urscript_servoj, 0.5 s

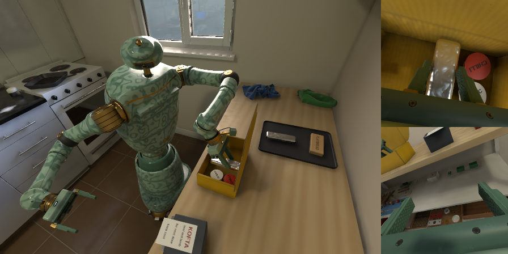R joints -47 19 65 104 -65 86 -107, 219 -516 18, 89 40 -22, 37 -91 -19, 110. L joints 113 5 -103 94 -146 101 73, 574 -17 58, 52 10 -85, 20 -98 0, 44. Torso joints 200. Base. Camera 770 -485 670, -50 59 -63, 80 60 -7
servoj([-0.8239, 0.3371, 1.1329, 1.8220, -1.1424, 1.4937, -1.8593]) # right
rq_move(0) # right
servoj([1.9759, 0.0890, -1.8017, 1.6466, -2.5424, 1.7576, 1.2815]) # left
rq_move(152) # left
set_torso([0.200])
set_base([0.000, 0.000, 0.0000])

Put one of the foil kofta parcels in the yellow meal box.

servoj([-0.8223, 0.3386, 1.1297, 1.8200, -1.1442, 1.4920, -1.8589]) # right
servoj([1.9346, 0.0787, -1.8474, 1.6187, -2.5543, 1.6935, 1.3226]) # left
rq_move(157) # left
set_base([0.000, 0.000, -0.0003])
